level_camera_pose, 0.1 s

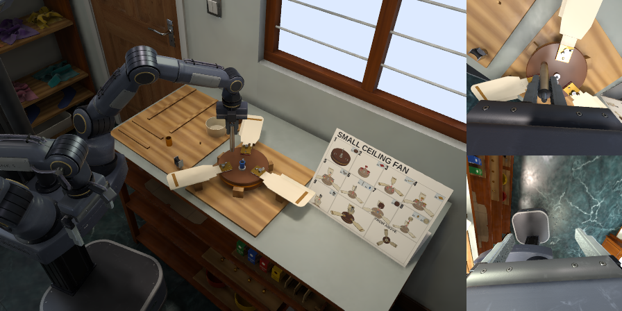R -345 801 602, 0 100 0, -39 0 -92, 110. L -13 993 1164, -1 100 0, 100 1 -2, 18. Base. Camera 1201, -1 69 72, 100 1 0
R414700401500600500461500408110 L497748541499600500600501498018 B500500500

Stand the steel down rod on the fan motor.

L503747535500600500598500519000
